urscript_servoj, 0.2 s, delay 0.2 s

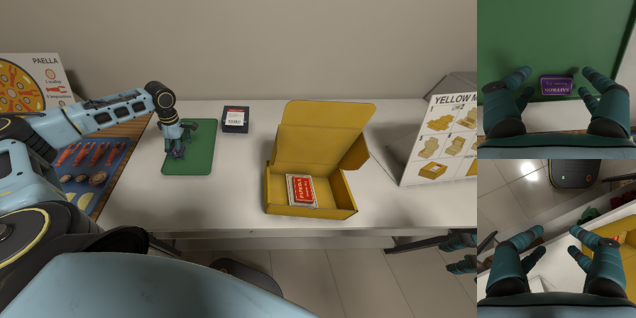R joints 111 107 -93 130 109 -100 -63, 298 -359 156, 0 24 -97, 0 97 24, 36, tips 19 -26 131, 19 26 131, -19 26 131, -19 -26 131. L joints 80 76 -86 102 87 -85 41, 446 390 37, -1 0 -100, -97 -26 1, 73, tips 18 45 131, 19 -44 131, -19 -45 131, -19 44 131. Torso joints 612. Base. Head 20 52. Camera 123 26 506, 58 22 -78, 35 -94 0
servoj([1.9301, 1.8705, -1.6244, 2.2772, 1.9070, -1.7521, -1.0935]) # right
rq_move(172) # right
set_thumb([0.019, -0.026, 0.131]) # right
set_index([0.019, 0.026, 0.131]) # right
set_middle([-0.019, 0.026, 0.131]) # right
set_ring([-0.019, -0.026, 0.131]) # right
servoj([1.3999, 1.3342, -1.5048, 1.7809, 1.5132, -1.4867, 0.7081]) # left
rq_move(88) # left
set_thumb([0.018, 0.045, 0.131]) # left
set_index([0.019, -0.044, 0.131]) # left
set_middle([-0.019, -0.045, 0.131]) # left
set_ring([-0.019, 0.044, 0.131]) # left
set_torso([0.612])
set_base([0.000, 0.000, 0.0000])
set_head([0.3562, 0.8999])

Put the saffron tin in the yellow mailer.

rq_move(171) # right
servoj([1.3681, 1.3309, -1.5180, 1.7750, 1.4959, -1.4422, 0.7082]) # left
rq_move(87) # left
set_index([0.019, -0.045, 0.131]) # left
set_ring([-0.019, 0.045, 0.131]) # left
set_base([0.000, 0.000, -0.0001])
